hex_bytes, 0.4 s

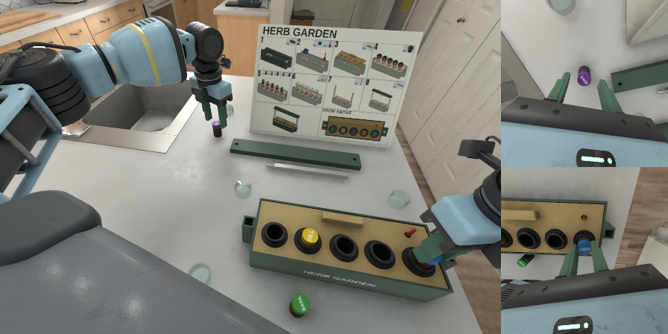R 271 317 123, -1 100 2, 100 0 7, 24. L -103 370 537, 1 100 1, 77 -1 -64, 52. Base. Head 26 47. Camera 1342, 0 73 68, 100 0 0

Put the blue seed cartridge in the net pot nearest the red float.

8058018C9800800800FFF7FF801864800800800862800800800800800
